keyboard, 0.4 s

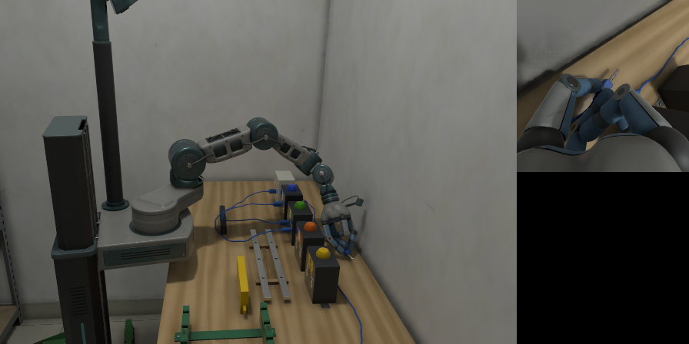R 318 733 1283, 26 79 -56, -93 5 -36, 10, tips 0 -15 158, -23 0 99, 0 14 158, 10 0 138. Base. Camera 770, 1 34 94, 100 -4 0

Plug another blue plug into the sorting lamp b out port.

> a6 r100 w24 k2 q13 x10
